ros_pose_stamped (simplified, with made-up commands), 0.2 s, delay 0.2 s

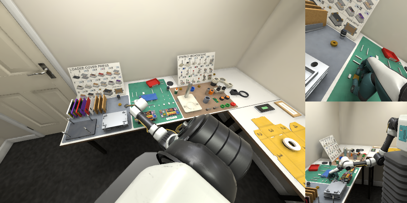R 517 -353 782, 10 10 -99, 84 -54 4, 5, tips 17 32 106, 18 60 108, 7 44 67, -10 41 60, -22 40 54. Base. Head -47 49. Camera 49 -61 1505, 45 -48 -76, -73 -69 1
pose: {position: {x: 0.5168, y: -0.3533, z: 0.7822}, orientation: {x: -0.876, y: -0.477, z: -0.069, w: 0.018}}
gripper: {position: 0.0047}
thumb: {thumb_x: 0.0175, thumb_y: 0.0324, thumb_z: 0.1064}
index: {index_x: 0.0181, index_y: 0.0598, index_z: 0.1078}
middle: {middle_x: 0.0067, middle_y: 0.0443, middle_z: 0.0674}
ring: {ring_x: -0.0104, ring_y: 0.0413, ring_z: 0.0601}
little: {little_x: -0.0216, little_y: 0.0405, little_z: 0.0544}
base: {forward: 0.0000, left: 0.0000, turn_left: 0.000}
head: {pan: -0.812, tilt: 0.850}

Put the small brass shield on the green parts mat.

pose: {position: {x: 0.5167, y: -0.3536, z: 0.7774}, orientation: {x: -0.876, y: -0.477, z: -0.070, w: 0.017}}
gripper: {position: 0.0017}
thumb: {thumb_x: 0.0179, thumb_y: 0.0341, thumb_z: 0.1049}
index: {index_x: 0.0183, index_y: 0.0559, index_z: 0.1065}
middle: {middle_x: 0.0068, middle_y: 0.0443, middle_z: 0.0675}
ring: {ring_x: -0.0097, ring_y: 0.0408, ring_z: 0.0598}
little: {little_x: -0.0212, little_y: 0.0404, little_z: 0.0544}
base: {forward: -0.0001, left: -0.0001, turn_left: 0.000}
